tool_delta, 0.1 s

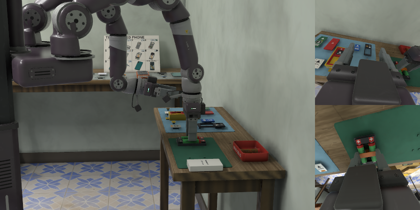R 121 435 1421, 1 100 0, 7 0 -100, 47. L 67 323 1631, 98 19 9, 9 0 -100, 76. Base. Camera 467, 0 22 97, 100 0 0

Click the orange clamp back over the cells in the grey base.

R499500498500500500490 L501500499500500500500
